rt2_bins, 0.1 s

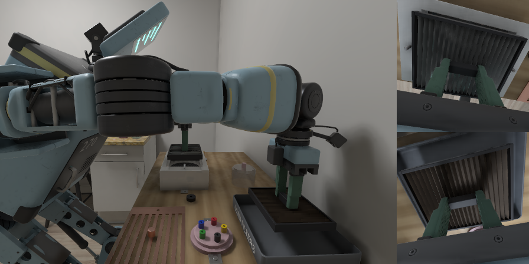R 650 -317 884, 0 -1 -100, -1 -100 1, 39. L 430 -7 921, 1 0 -100, -2 -100 0, 39. Base. Camera 424 -684 1093, 8 98 -18, 100 -8 2

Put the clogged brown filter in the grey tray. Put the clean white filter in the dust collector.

0 128 128 127 128 128 128 178 128 128 127 128 128 128 178 128 128 128
